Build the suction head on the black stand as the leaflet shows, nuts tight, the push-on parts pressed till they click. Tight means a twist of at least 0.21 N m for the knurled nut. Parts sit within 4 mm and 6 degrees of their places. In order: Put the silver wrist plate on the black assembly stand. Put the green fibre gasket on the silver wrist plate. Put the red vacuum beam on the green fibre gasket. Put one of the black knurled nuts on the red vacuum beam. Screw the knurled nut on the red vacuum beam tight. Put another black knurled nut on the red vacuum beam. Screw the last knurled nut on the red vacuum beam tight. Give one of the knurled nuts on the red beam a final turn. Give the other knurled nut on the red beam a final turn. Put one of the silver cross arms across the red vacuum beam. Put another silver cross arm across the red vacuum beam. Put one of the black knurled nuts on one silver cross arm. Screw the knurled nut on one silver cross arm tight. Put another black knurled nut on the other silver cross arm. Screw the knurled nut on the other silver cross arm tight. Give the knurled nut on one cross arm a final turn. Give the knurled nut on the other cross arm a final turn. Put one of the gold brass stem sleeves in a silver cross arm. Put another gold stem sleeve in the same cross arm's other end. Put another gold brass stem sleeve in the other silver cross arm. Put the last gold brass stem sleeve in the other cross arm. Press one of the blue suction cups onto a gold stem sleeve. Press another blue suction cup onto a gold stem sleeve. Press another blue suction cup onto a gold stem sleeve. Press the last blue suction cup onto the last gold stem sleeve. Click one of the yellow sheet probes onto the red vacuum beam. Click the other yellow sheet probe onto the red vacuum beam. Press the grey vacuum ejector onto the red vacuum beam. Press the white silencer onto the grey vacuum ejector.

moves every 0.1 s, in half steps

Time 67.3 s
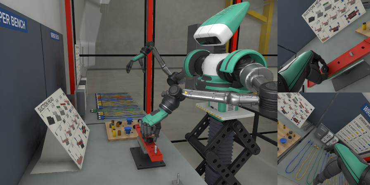C512 R496541630499600500402499479096t515488623i521606624m504606625r487607622l472604602e570557645 L512592451499600500598501521012t511472624i520436626m506455569r490459562l478460556e606538405

Lt497484497i503515496
Lt499483498i501515496
Li500515496
Lt496496500i503503500
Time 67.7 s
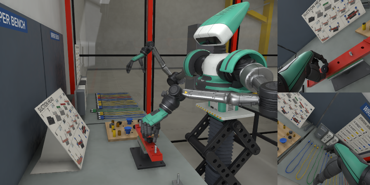C512 R496541630499600500402499479096t515488623i521606624m504606625r487607622l472604602e570557645 L512592451499600500598501521006t503469624i527440626m506455569r490459562l478460556e606538405

Lt495500500i504500500
Lt496501500i503498500
Lt500504500i499495500
Lt508507500i492492500
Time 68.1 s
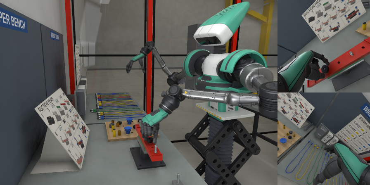C512 R495541630499600500402499479096t515488623i521606624m504606625r487607622l472604602e570557645 L512592451499600500598501521007t498469624i532439626m506455569r490459562l478460556e606538405

Lt515508500i486492500
Lt516506499i486495500
Lt510500499i491501500
Lt504493499i497508499
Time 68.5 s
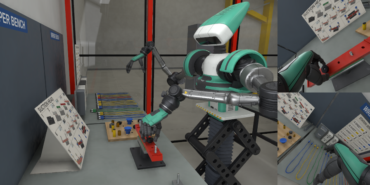C512 R496541630499600500402499479096t515488623i521606624m504606625r487607622l472604602e570557645 L512592451499600500598501521018t516476624i516431626m506455569r490459562l478460556e606538405

Lt501487498i501514498
Lt498487498i502514497
hold
Lt497488497i503513496
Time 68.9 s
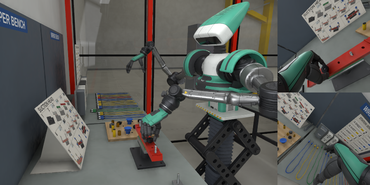C512 R496541630499600500402499479096t515488623i521606624m504606625r487607622l472604602e570557645 L512592451499600500598501521013t515473624i515435626m507455569r490459562l478460556e606538405

Lt497487497i504514496
Lt497486497i505514496
Lt497485497i505515496
Lt498484497i504515496
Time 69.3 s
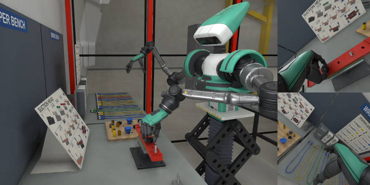C512 R496541630499600500402499479096t515488623i521606624m504606625r487607622l472604602e570557645 L512592451499600500598501521011t510472624i521436626m506455569r490459562l478460556e606538405

Lt499484498i502515496
Lt501485498i499515496
Lt496497500i502503500
Lt496500500i503500500
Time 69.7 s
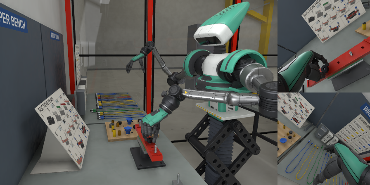C512 R496541630499600500402499479096t515488623i521606624m504606625r487607622l472604602e570557645 L512592451499600500598501521004t501467624i529441626m506455569r490459562l478460556e606538405

Lt495502500i504498500
Lt499503500i502497500
Lt505506500i495494500
Lt513508500i488492500
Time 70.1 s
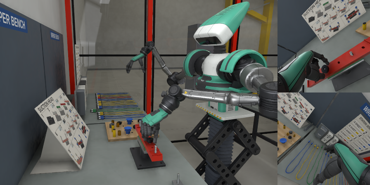C512 R496541630499600500402499479096t515488623i521606624m504606625r487607622l472604602e570557645 L512592451499600500598501521009t500470624i530437626m506455569r490459562l478460556e606538405

Lt516507500i484494500
Lt513503499i489498499
Lt507496499i495505499
Lt502489498i500511498
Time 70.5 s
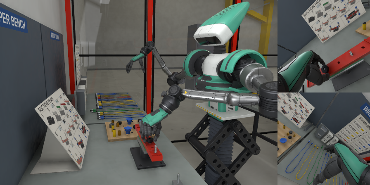C512 R496541630499600500402499479096t515488623i521606624m504606625r487607622l472604602e570557645 L512592451499600500598501521017t516476624i515432626m506455569r490459562l478460556e606538405

Lt501486498i502514498
Lt497489498i502513497
Lt497489497
Lt496488497i503513496
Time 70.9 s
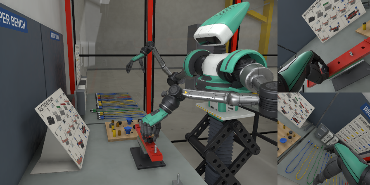C512 R496541630499600500402499479096t515488623i521606624m504606625r487607622l472604602e570557645 L512592451499600500598501521012t515472624i515435626m507455569r490459562l478460556e606538405

Lt496487497i505513496
Lt495486497i505514496
Lt496485497i504514496
Lt498484498i503515496
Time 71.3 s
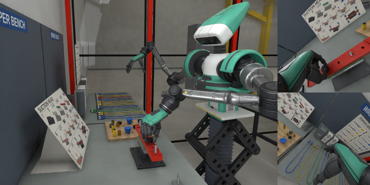C512 R496541630499600500402499479096t515488623i521606624m504606625r487607622l472604602e570557645 L512592451499600500598501521009t507471624i523437626m506455569r490459562l478460556e606538405

Li501515496
Lt502485498i499514496
Lt497498500i503502500
Lt495501500i504499500
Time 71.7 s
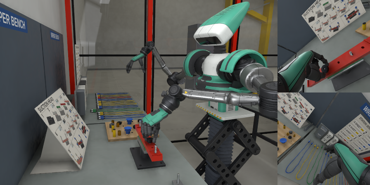C512 R496541630499600500402499479096t515488623i521606624m504606625r487607622l472604602e570557645 L512592451499600500598501521004t501467624i529441626m506455569r490459562l478460556e606538405

Lt496502500i503498500
Lt501505500i498494500
Lt509508500i491492500
Lt515508500i485492500
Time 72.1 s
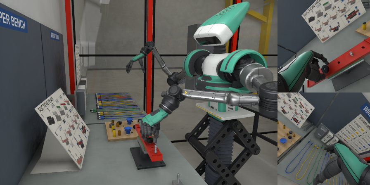C512 R496541630499600500402499479096t515488623i521606624m504606625r487607622l472604602e570557645 L512592451499600500598501521012t502472624i528435626m506455569r490459562l478460556e606538405

Lt515505500i486495500
L500500500t509499499i492502499
Lt504491498i499510498
Lt502486497i502515497
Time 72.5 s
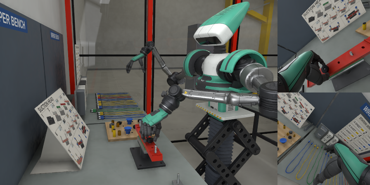C512 R496541630499600500402499479096t515488623i521606624m504606625r487607622l472604602e570557645 L512592451499600500598501521016t516475624i515433625m507455569r490459562l478460556e606538405

Lt498488498i502513498
hold
Lt497488498i503513497
Lt496487497i504513496
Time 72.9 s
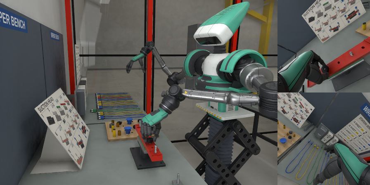C512 R496541630499600500402499479096t515488623i521606624m504606625r487607622l472604602e570557645 L512592451499600500598501521012t514472624i516435626m507455569r490459562l478460556e606538405

Lt496486497i505514496
Lt496485497i505514496
Lt497484497i503515496
Lt499484498i502515496
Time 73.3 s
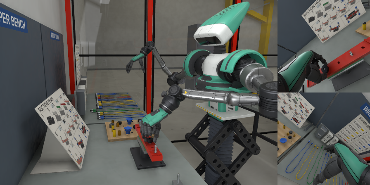C512 R496541630499600500402499479096t515488623i521606624m504606625r487607622l472604602e570557645 L512592451499600500598501521009t506470624i525438626m506455569r490459562l478460556e606538405

Lt501484498i500515496
Lt497496500i503503500
Lt496499500i503500500
Lt496501500i503498500
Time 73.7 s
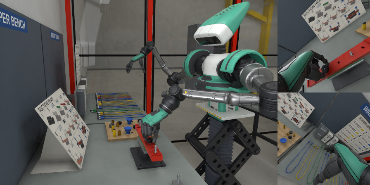C512 R496541630499600500402499479096t515488623i521606624m504606625r487607622l472604602e570557645 L512592451499600500598501521004t499467624i531441626m506455569r490459562l478460556e606538405

Lt500504500i501496500
Lt507507500i494493500
Lt514509500i487492500
Lt516507500i484494500
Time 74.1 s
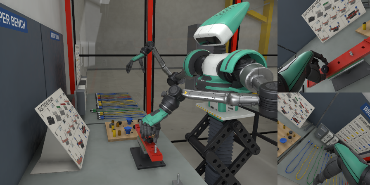C512 R496541630499600500402499479096t515488623i521606624m504606625r487607622l472604602e570557645 L512592451499600500598501521012t503472624i528435626m506455569r490459562l478460556e606538405

Lt511501499i489499499
Lt505494499i496507499
Lt502488498i501513498
Lt501486497i502514497
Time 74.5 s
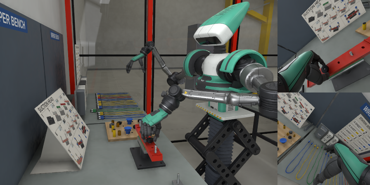C512 R496541630499600500402499479096t515488623i521606624m504606625r487607622l472604602e570557645 L512592451499600500598501521014t516474624i515434626m507455569r490459562l478460556e606538405

Lt498488497i502513497
Lt497487497i503513496
Lt497487497i504513496
Lt496486497i505514496
Lt496485497i505514496
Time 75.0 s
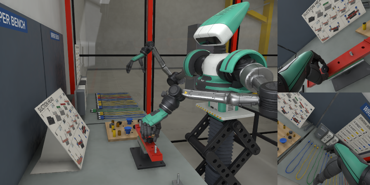C512 R496541630499600500402499479096t515488623i521606624m504606625r487607622l472604602e570557645 L512592451499600500598501521013t512473624i519435626m506455569r490459562l478460556e606538405

Lt496484497i503515496
Lt498483498i502516496
hold
Lt502484498i498515496
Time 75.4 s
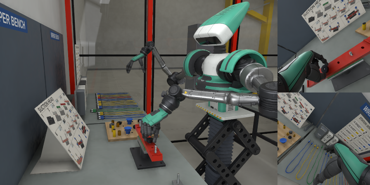C512 R496541630499600500402499479096t515488623i521606624m504606625r487607622l472604602e570557645 L512592451499600500598501521006t503468624i528440626m506455569r490459562l478460556e606538405

Lt496498500i503502500
Lt495501500i504499500
Lt497503500i503497500
Lt503506500i497494500
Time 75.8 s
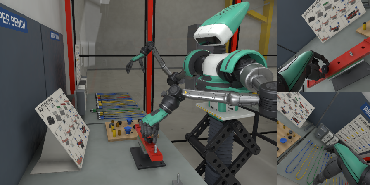C512 R496541630499600500402499479096t515488623i521606624m504606625r487607622l472604602e570557645 L512592451499600500598501521005t498468624i532440626m506455569r490459562l478460556e606538405

Lt511508500i489492500
L502500501t516507500i484493500
Lt514503499i488497499
Lt508497499i494504499
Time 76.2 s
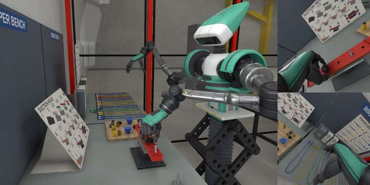C512 R496541630499600500402499479096t515488623i521606624m504606625r487607622l472604602e570557645 L512592451499600500598501521018t514476624i517431626m506455569r490459562l478460556e606538405

Lt503490498i499511498
Lt501487498i501514498
Lt498488497i502514497
hold
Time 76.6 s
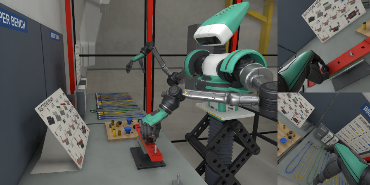C512 R496541630499600500402499479096t515488623i521606624m504606625r487607622l472604602e570557645 L512592451499600500598501521012t516472624i515435626m507455569r490459562l478460556e606538405

Lt497488497i504513496
Lt496488497i505514496
Lt495487497i505514496
Lt496485497i504514496
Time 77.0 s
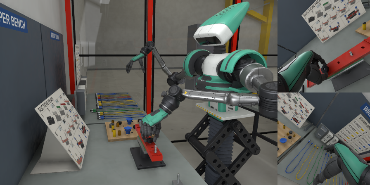C512 R496541630499600500402499479096t515488623i521606624m504606625r487607622l472604602e570557645 L512592451499600500598501521011t510472624i520436626m506455569r490459562l478460556e606538405

Lt498485498i503515496
Lt499484498i501515496
Li499515496
Lt497498500i503503500
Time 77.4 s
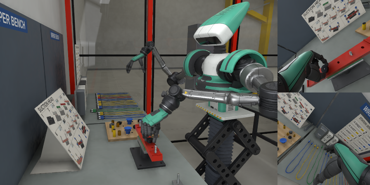C512 R496541630499600500402499479096t515488623i521606624m504606625r487607622l472604602e570557645 L512592451499600500598501521004t502467624i528441626m506455569r490459562l478460556e606538405

Lt495501500i504499500
Lt496502500i504498500
Lt500504500i499495500
L500500500t508508500i492493500
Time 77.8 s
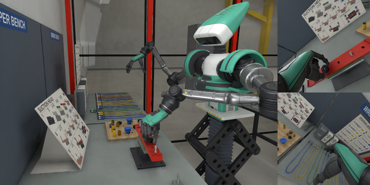C512 R496541630499600500402499479096t515488623i521606624m504606625r487607622l472604602e570557645 L512593451499600500598501521007t498469624i532439626m506455569r490459562l478460556e606538405

Lt515508500i486492500
Lt516506500i486495500
Lt510500499i491501499
Lt504493499i497508499
